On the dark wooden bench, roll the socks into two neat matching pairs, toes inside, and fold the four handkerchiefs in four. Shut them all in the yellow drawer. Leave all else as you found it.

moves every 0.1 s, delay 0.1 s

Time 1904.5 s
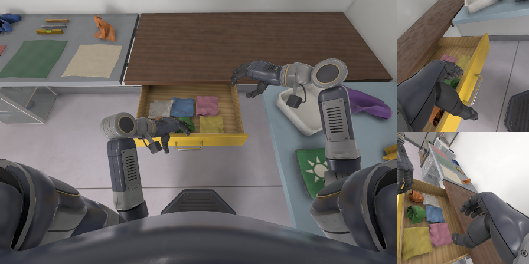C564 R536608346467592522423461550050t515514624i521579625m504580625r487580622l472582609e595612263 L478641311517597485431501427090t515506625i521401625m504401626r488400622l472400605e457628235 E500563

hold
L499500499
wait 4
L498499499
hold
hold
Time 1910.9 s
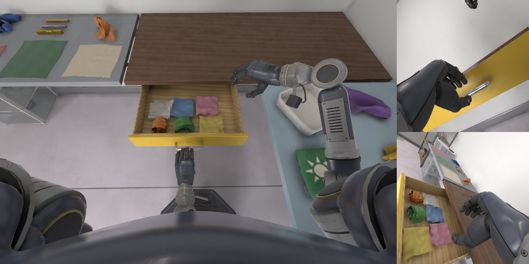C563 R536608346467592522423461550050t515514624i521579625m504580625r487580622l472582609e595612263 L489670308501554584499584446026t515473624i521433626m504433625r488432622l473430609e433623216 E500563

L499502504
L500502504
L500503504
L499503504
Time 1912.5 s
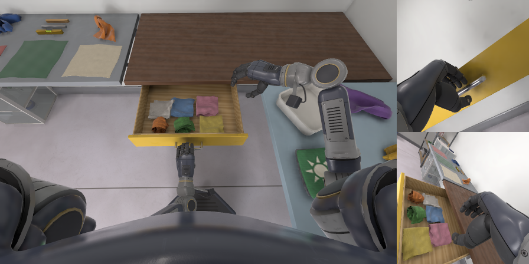C563 R536608346467592522423461550050t515514624i521579625m504580625r487580622l472582609e595612263 L490675316501554584499584446026t515473624i521433626m504433625r488432622l473430609e436626223 E500563

L499502503
L499502503
hold
hold
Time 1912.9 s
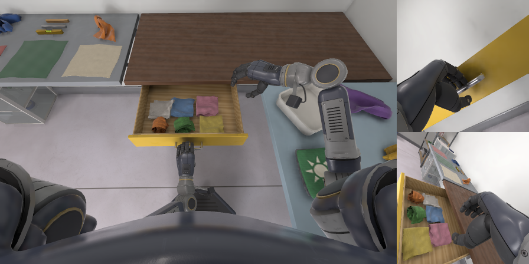C563 R536608346467592522423461550050t515514624i521579625m504580625r487580622l472582609e595612263 L489676318501554584499584446026t515473624i521433626m504433625r488432622l473430609e436626224 E500563

Lt500498500i500501500m500501500r500501500
Lt500494500i500506500m500505500r500506500l500505500
hold
Lt500495500i500506500m500505500r500506500l500505500
Lt500495500i500506500m500505500r500506500l500505500
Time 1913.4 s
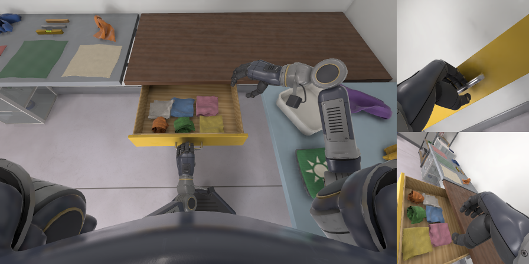C563 R536608346467592522423461550050t515514624i521579625m504580625r487580622l472582609e595612263 L489676318501554584499584446014t515468625i521439626m504438625r488438622l473435609e436626224 E500563

Lt500495500i500506500m500505500r500506500l500505500
Lt500495500i500506500m500505500r500506500l500505500
Lt500495500i500506500m500505500r500506500l500505500
Lt500495500i500505500m500505500r500505500l500505500
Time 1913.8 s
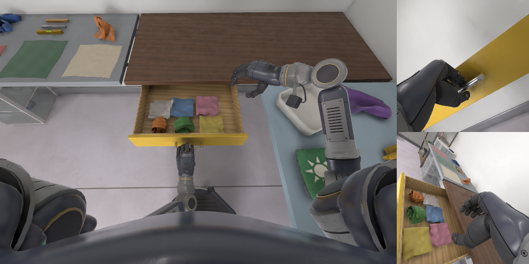C563 R536608346467592522423461550050t515514624i521579625m504580625r487580622l472582609e595612263 L489676318501554584499584446002t515462625i521445626m504444626r487446622l473441609e436626224 E500563

Lt500495500i500502499m500506500l500505500
L500500499t501491497i499508497m500501499r500502499l500501500
Lt503477490i499515493m501503497r500504498l500501500
Lt505466482i498521490m501505496r501505498l501502499
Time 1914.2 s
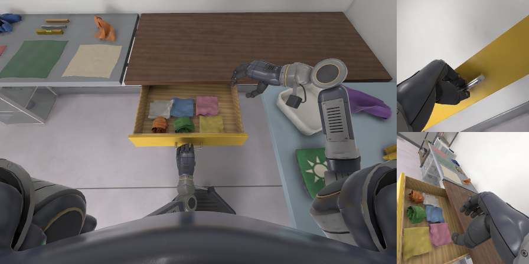C563 R536608346467592522423461550050t515514624i521579625m504580625r487580622l472582609e595612263 L489676318501554584500584446000t515461625i521447626m504448624r487448622l472443609e436626224 E500563

Lt505466481i498520489m501506496
Li497520491m500505498
Lt504469483i497519491
Lt504469484
L500498498500500500500
hold
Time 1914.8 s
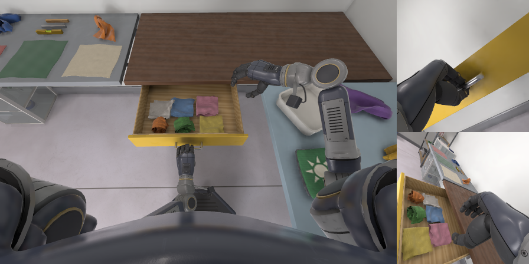C564 R536608345467592522423461550050t515514624i521579625m504580625r487580622l472582609e595612262 L489676318501555584499584445000t515458623i521449625m504451623r488450622l472442609e436626224 E500563

hold
hold
B501500500
B503500500
L500498498 B505500500
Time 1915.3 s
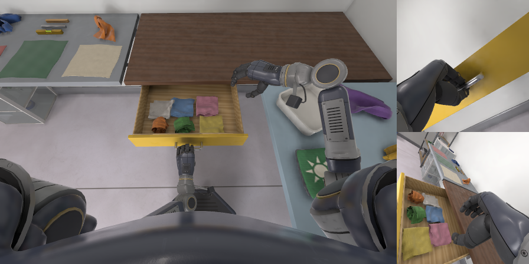C564 R536608346467592522423461550050t515514624i521579625m504580625r487580622l472582609e595612263 L489676318501555584499584445000t515458624i521449625m504452623r488450622l472443609e436626225 E500563

B506500500
Ll502503499 B507500500
B508500500
Lt505470484i498517492r500502499 B509500500
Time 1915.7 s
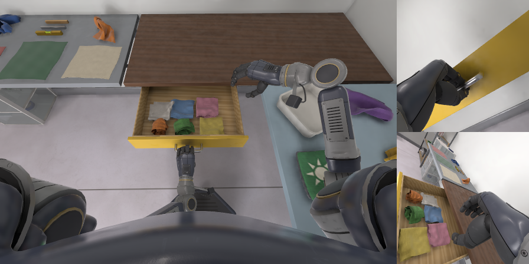C563 R537607349467592521422461549050t515514624i521579625m504580625r487580622l472582609e597612267 L491677319500555583499583445000t514457623i521451625m504452623r488453620l474445608e439626226 E500563

Ll499499500 B510500500
Lt505469484i498517492 B510500500
Li497516492 B510500500
B510500500
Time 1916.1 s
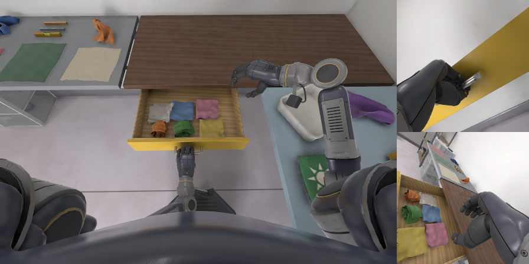C564 R543610347467592521422461549050t515514624i521579625m504580625r487580622l472582609e603615264 L496680316500555584499584445000t514457623i521452625m504452623r488454620l473444608e444629224 E500563

Lt506469483 B510500500
B510500500
B509500500
B509500500
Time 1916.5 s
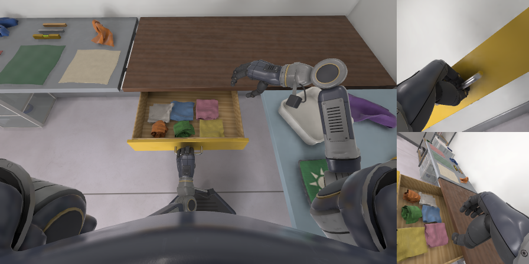C562 R536607350467592521423461550050t515514624i521579625m504580625r487580622l472582609e596612267 L490677320500555584499584445000t513457623i521452625m504452622r488454620l473444608e437626228 E500563

B508500500
B507500500
B505500500
B504500500
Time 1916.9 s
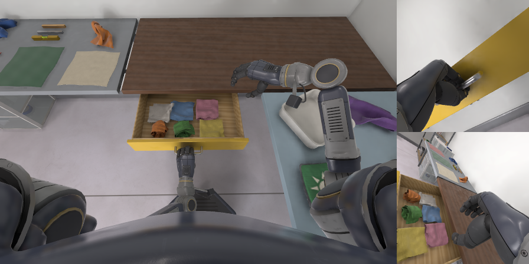C563 R542609346467592521422461549050t515514624i521579625m504580625r487580622l472582609e603613265 L496679316499555584500584445000t513457623i521452625m504452622r488454620l473444608e444627222 E500563

hold
hold
B501500500
B502500500
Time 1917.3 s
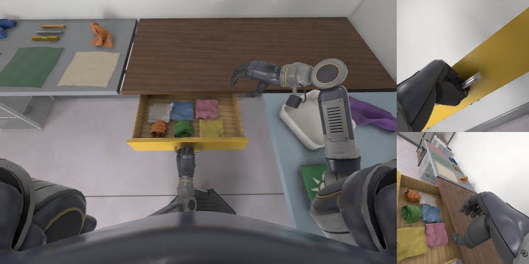C563 R542609346467592521422461549050t515514624i521579625m504580625r487580622l472582609e603613264 L496679315499555584500584445000t513457623i521452625m504452622r488454620l473444608e444627222 E500563

B504500500
B505500500
B507500500
B508500500
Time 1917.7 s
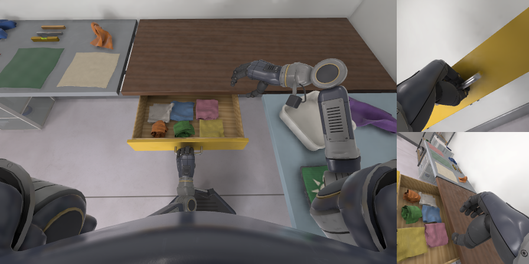C563 R537609349467592521422461549050t515514624i521579625m504580625r487580622l472582609e597613267 L490679319500555584499584445000t513457623i521452625m504452622r488454620l473444608e438627226 E500563

B509500500
B509500500
B510500500
B510500500
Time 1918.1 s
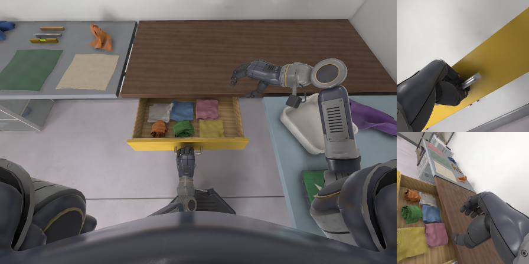C563 R537608350467592521422461548050t515514624i521579625m504580625r487580622l472582609e598613269 L491678320499555584500584445000t513457623i521452625m504452622r488454620l473444608e440627226 E500563

B510500500
B510500500
B509500500
B508500500
